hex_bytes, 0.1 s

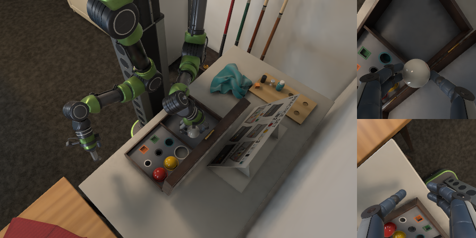R -377 989 419, 0 100 0, -31 0 95, 42, tips 0 -30 145, 12 29 146, -12 29 146. L 40 980 511, 0 100 1, 100 0 -5, 50, tips 0 34 145, 12 -33 147, -12 -33 147. Base. Camera 1120, -2 86 50, 100 3 0

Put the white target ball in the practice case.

800800800800800800AA480080080080080080080080080076977F8868057FC809B81800800800800800800800800800800800800
